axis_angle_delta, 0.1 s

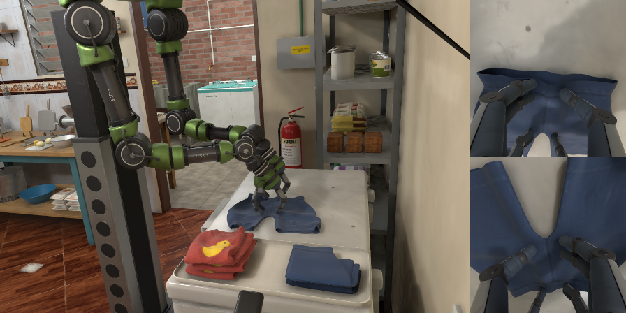R 498 -5 27, -2 13 -99, -100 -5 1, 36, tips 0 -27 145, 12 26 146, -12 26 146. L 487 114 27, 1 -9 -100, 99 10 0, 37, tips 0 27 145, 12 -26 146, -12 -27 146. Base. Camera 791 -1122 598, -32 90 -30, 95 31 -9

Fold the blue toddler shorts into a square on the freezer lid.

right position: 0.0 0.0 -0.9; rotation: 0.17 -0.98 -0.03 0.1; thumb: 0.0 0.0 0.0; index: 0.0 0.1 0.0; middle: 0.0 0.0 0.0
left position: 0.0 0.0 -0.9; rotation: -0.16 -0.91 0.39 0.1; gripper: 3.7; thumb: 0.0 0.0 0.0; index: 0.0 0.0 0.0; middle: 0.0 0.0 0.0
base: 0.0 0.0 0.0
